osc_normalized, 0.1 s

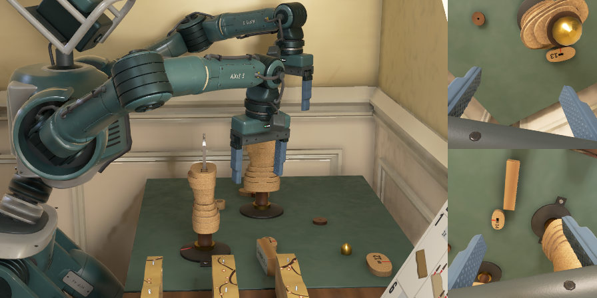R 436 -213 202, -5 8 -100, -88 -48 0, 89. L 539 130 271, 0 0 -100, -70 72 0, 92. Base. Camera 318 -1600 644, 4 96 -27, 100 -4 0

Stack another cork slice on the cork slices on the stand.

[0.147, -0.015, -0.085, -0.039, -0.034, 0.162, -0.85, 0.000, 0.000, 0.000, 0.000, 0.000, 0.000, -0.67, 0.000, 0.000, 0.000]
